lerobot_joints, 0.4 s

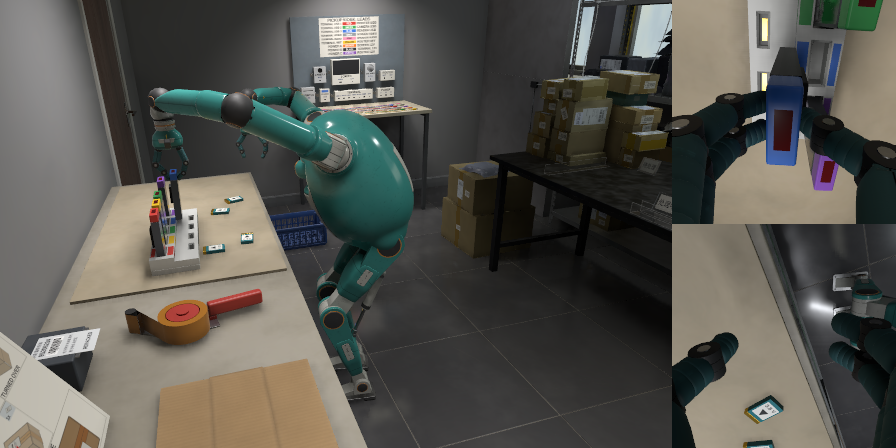R joints 92 100 -45 131 -68 95 64, 363 -295 141, 1 1 -100, -99 11 -1, 65, tips 0 -42 145, 12 41 147, -12 41 147. L joints 143 62 -105 77 -59 90 50, 572 204 210, 0 0 -100, 98 19 0, 15, tips 0 16 144, 12 -16 146, -12 -16 146. Torso joints 397. Base. Camera 160 1725 637, -6 -92 -38, -100 8 -3
{"right_j1.pos": 91.6, "right_j2.pos": 100.3, "right_j3.pos": -44.7, "right_j4.pos": 131.3, "right_j5.pos": -67.8, "right_j6.pos": 95.2, "right_j7.pos": 64.4, "right_grip.pos": 52, "right_thumb_x.pos": 0.0, "right_thumb_y.pos": -41.7, "right_thumb_z.pos": 145.1, "right_index_x.pos": 11.5, "right_index_y.pos": 40.9, "right_index_z.pos": 146.6, "right_middle_x.pos": -11.5, "right_middle_y.pos": 40.7, "right_middle_z.pos": 146.7, "left_j1.pos": 142.8, "left_j2.pos": 61.9, "left_j3.pos": -105.3, "left_j4.pos": 76.8, "left_j5.pos": -59.3, "left_j6.pos": 90.4, "left_j7.pos": 50.3, "left_grip.pos": 12, "left_thumb_x.pos": 0.0, "left_thumb_y.pos": 15.8, "left_thumb_z.pos": 144.5, "left_index_x.pos": 11.5, "left_index_y.pos": -15.9, "left_index_z.pos": 145.8, "left_middle_x.pos": -11.5, "left_middle_y.pos": -15.7, "left_middle_z.pos": 146.3, "t1.pos": 397.3, "forward.pos": 0.0, "left.pos": 0.0, "turn_left.pos": 0.0}

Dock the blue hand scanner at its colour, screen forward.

{"right_j1.pos": 91.6, "right_j2.pos": 100.4, "right_j3.pos": -44.7, "right_j4.pos": 131.4, "right_j5.pos": -67.8, "right_j6.pos": 95.1, "right_j7.pos": 64.4, "right_grip.pos": 53, "right_thumb_x.pos": 0.0, "right_thumb_y.pos": -41.8, "right_thumb_z.pos": 145.2, "right_index_x.pos": 11.5, "right_index_y.pos": 40.4, "right_index_z.pos": 146.6, "right_middle_x.pos": -11.5, "right_middle_y.pos": 40.2, "right_middle_z.pos": 146.8, "left_j1.pos": 138.8, "left_j2.pos": 56.0, "left_j3.pos": -104.5, "left_j4.pos": 61.0, "left_j5.pos": -59.2, "left_j6.pos": 93.7, "left_j7.pos": 41.1, "left_grip.pos": 0, "left_thumb_x.pos": 0.0, "left_thumb_y.pos": -12.3, "left_thumb_z.pos": 129.0, "left_index_x.pos": 11.5, "left_index_y.pos": 6.0, "left_index_z.pos": 136.1, "left_middle_x.pos": -11.5, "left_middle_y.pos": 7.7, "left_middle_z.pos": 135.4, "t1.pos": 397.4, "forward.pos": 0.0, "left.pos": -0.1, "turn_left.pos": 0.0}
